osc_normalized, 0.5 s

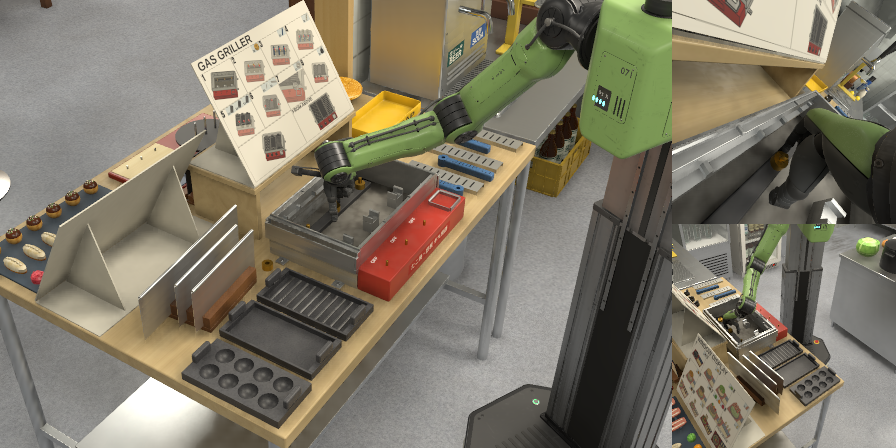R 361 -527 870, -2 -2 -100, -67 -74 2, 39, tips 9 3 124, 15 72 125, 7 43 74, -10 40 66. Base. Camera 1191 835 2008, -42 -68 -60, -85 52 0

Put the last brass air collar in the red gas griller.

[-0.001, -0.003, 0.004, 0.000, 0.000, 0.000, 0.56, 0.039, 0.075, 0.004, 0.000, 0.000, 0.000, 0.000, 0.000, 0.000, 0.000, 0.000, 0.000, 0.000, 0.000, -0.001]
